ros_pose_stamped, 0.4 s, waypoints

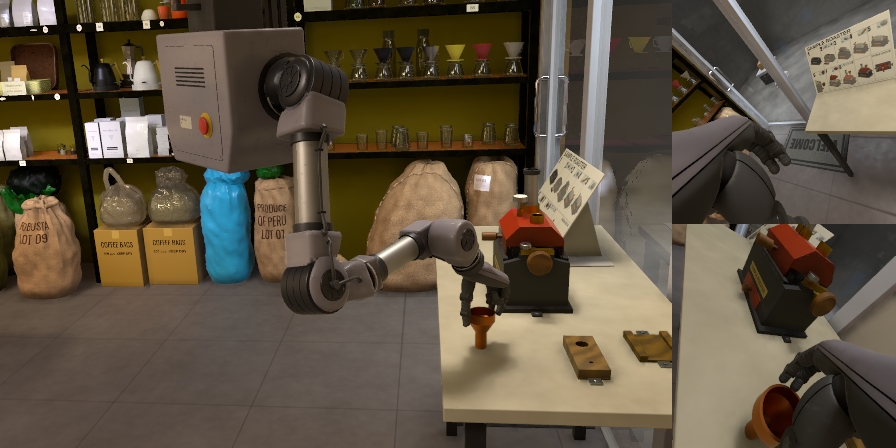R 367 -334 77, 0 0 -100, 100 0 0, 76, tips 15 1 124, 25 92 125, 5 92 125, -11 40 66, -27 38 59. L 490 410 432, 0 0 -100, -100 0 0, 55, tips 15 -12 124, 24 -82 125, 5 -82 125, -11 -40 66, -27 -38 59. Base. Camera -661 -1195 662, 58 77 -27, 79 -61 -5
right_pose: {position: {x: 0.3669, y: -0.3336, z: 0.0773}, orientation: {x: -0.706, y: -0.708, z: -0.002, w: 0.001}}
right_gripper: {position: 0.0758}
right_thumb: {thumb_x: 0.0149, thumb_y: 0.0014, thumb_z: 0.1243}
right_index: {index_x: 0.0247, index_y: 0.0924, index_z: 0.1255}
right_middle: {middle_x: 0.0050, middle_y: 0.0921, middle_z: 0.1252}
right_ring: {ring_x: -0.0113, ring_y: 0.0398, ring_z: 0.0658}
right_little: {little_x: -0.0271, little_y: 0.0378, little_z: 0.0591}
left_pose: {position: {x: 0.4900, y: 0.4098, z: 0.4318}, orientation: {x: 0.707, y: -0.707, z: 0.001, w: 0.002}}
left_gripper: {position: 0.0553}
left_thumb: {thumb_x: 0.0152, thumb_y: -0.0116, thumb_z: 0.1241}
left_index: {index_x: 0.0237, index_y: -0.0819, index_z: 0.1253}
left_middle: {middle_x: 0.0050, middle_y: -0.0819, middle_z: 0.1253}
left_ring: {ring_x: -0.0113, ring_y: -0.0400, ring_z: 0.0659}
left_little: {little_x: -0.0271, little_y: -0.0378, little_z: 0.0593}
base: {forward: 0.0000, left: 0.0000, turn_left: 0.000}

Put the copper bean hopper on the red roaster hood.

right_pose: {position: {x: 0.3672, y: -0.3333, z: 0.0774}, orientation: {x: -0.705, y: -0.710, z: -0.001, w: 0.001}}
right_gripper: {position: 0.0659}
right_thumb: {thumb_x: 0.0149, thumb_y: 0.0060, thumb_z: 0.1243}
right_index: {index_x: 0.0247, index_y: 0.0874, index_z: 0.1255}
right_middle: {middle_x: 0.0050, middle_y: 0.0876, middle_z: 0.1252}
right_ring: {ring_x: -0.0115, ring_y: 0.0398, ring_z: 0.0655}
right_little: {little_x: -0.0271, little_y: 0.0378, little_z: 0.0592}
left_pose: {position: {x: 0.4897, y: 0.4099, z: 0.4318}, orientation: {x: 0.709, y: -0.706, z: 0.000, w: 0.000}}
left_thumb: {thumb_x: 0.0151, thumb_y: -0.0117, thumb_z: 0.1241}
left_index: {index_x: 0.0235, index_y: -0.0824, index_z: 0.1253}
left_middle: {middle_x: 0.0050, middle_y: -0.0818, middle_z: 0.1252}
left_ring: {ring_x: -0.0114, ring_y: -0.0400, ring_z: 0.0660}
left_little: {little_x: -0.0271, little_y: -0.0378, little_z: 0.0594}
base: {forward: 0.0000, left: 0.0001, turn_left: 0.000}
